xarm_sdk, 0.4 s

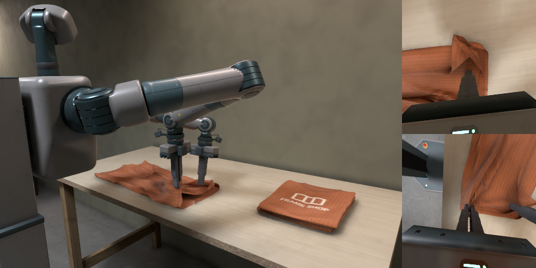R 424 -170 92, 0 0 -100, 100 -1 0, 5. L 588 -156 43, -20 0 -98, -1 -100 0, 0. Base. Camera -355 -938 503, 76 62 -19, 63 -78 -3
right.set_servo_cartesian([424.0, -170.2, 91.9, -179.9, -0.2, 89.7])
right.set_gripper_position(36)
left.set_servo_cartesian([588.5, -156.1, 42.9, -179.9, 11.7, -0.6])
left.set_gripper_position(0)
base.move(0.0, 0.0, 0.0)

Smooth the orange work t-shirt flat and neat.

right.set_servo_cartesian([427.4, -169.8, 89.7, -179.9, -0.1, 89.7])
right.set_gripper_position(46)
left.set_servo_cartesian([577.5, -153.4, 15.1, -179.9, 11.8, -0.6])
left.set_gripper_position(3)
base.move(0.0, -0.1, 0.0)
